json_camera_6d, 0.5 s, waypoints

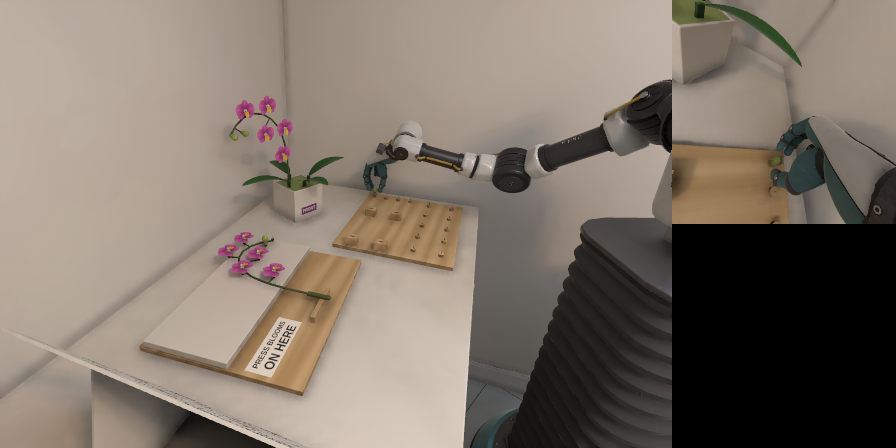R 135 -128 1293, -2 88 47, -67 -35 65, 28, tips 15 26 125, 23 69 125, 6 68 125, -10 40 66, -22 39 60. Base. Camera 1333, 2 -89 -46
{"arm": {"position": [0.135, -0.128, 1.293], "rotation": [-0.740, 0.302, -0.601, -0.672, -0.354, 0.650], "gripper": 0.028, "thumb": [0.015, 0.026, 0.125], "index": [0.023, 0.069, 0.125], "middle": [0.006, 0.068, 0.125], "ring": [-0.010, 0.040, 0.066], "little": [-0.022, 0.039, 0.060]}, "base": [0.000, 0.000, 0.000]}

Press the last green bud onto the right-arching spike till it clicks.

{"arm": {"position": [0.134, -0.122, 1.296], "rotation": [-0.740, 0.302, -0.600, -0.672, -0.355, 0.650], "gripper": 0.021, "thumb": [0.015, 0.033, 0.125], "index": [0.023, 0.065, 0.126], "middle": [0.006, 0.063, 0.125], "ring": [-0.010, 0.040, 0.066], "little": [-0.021, 0.039, 0.060]}, "base": [0.000, 0.000, 0.000]}
